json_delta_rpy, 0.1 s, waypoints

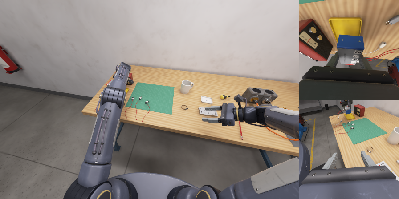R 441 -265 166, 36 77 -53, 90 -43 0, 74. L 736 339 99, 27 51 -81, -94 32 -12, 60. Camera 55 7 635, 71 6 -71, 9 -100 0

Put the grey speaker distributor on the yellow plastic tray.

{"right": {"position": {"x": -0.4, "y": -0.6, "z": -0.3}, "rotation": {"roll": 0.0, "pitch": 0.0, "yaw": 0.2}}, "left": {"position": {"x": 17.1, "y": 0.1, "z": -25.9}, "rotation": {"roll": 0.0, "pitch": -0.2, "yaw": -0.1}, "grip": 0.45}}
